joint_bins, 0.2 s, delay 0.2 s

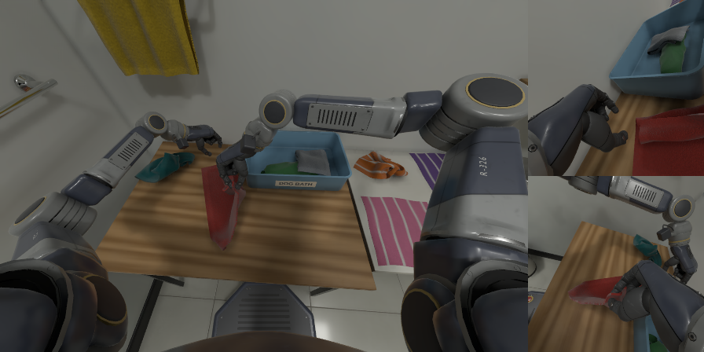R joints 18 104 -96 91 122 -53 -1, 387 82 216, -31 0 -95, 30 95 -10, 0, tips 14 38 123, 16 55 124, 7 45 63, -10 43 56, -22 42 51. L joints 47 70 -76 65 98 -54 -40, 632 202 117, 10 -19 -98, -68 70 -21, 22, tips 15 -21 124, 15 -73 125, 6 -43 74, -10 -40 66, -21 -39 60. Torso joints 501. Base. Head 0 52. Camera 110 1 615, 61 0 -79, 0 -100 0

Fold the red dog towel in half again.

126 129 126 122 129 134 134 0 128 128 128 128 128 128 128 128 128 128 128 128 128 128 128 141 129 130 135 130 123 139 64 128 128 128 128 128 128 128 128 128 128 128 128 128 128 128 130 128 128 128 128 128
